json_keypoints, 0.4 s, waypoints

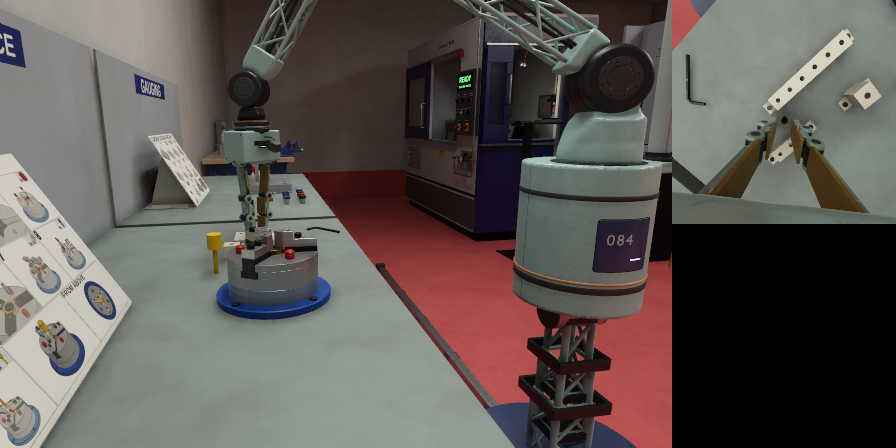R -206 -785 48, 0 0 -100, 64 -77 0, 29. Camera 977 -755 307, -96 15 -22, 15 99 -1
{"arm": {"points": [-206.0, -785.2, 168.1, -221.6, -766.5, 48.1, -190.1, -803.9, 48.1]}}

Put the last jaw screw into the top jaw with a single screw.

{"arm": {"points": [-205.9, -784.9, 168.1, -212.2, -777.3, 48.1, -199.3, -792.6, 48.1]}}
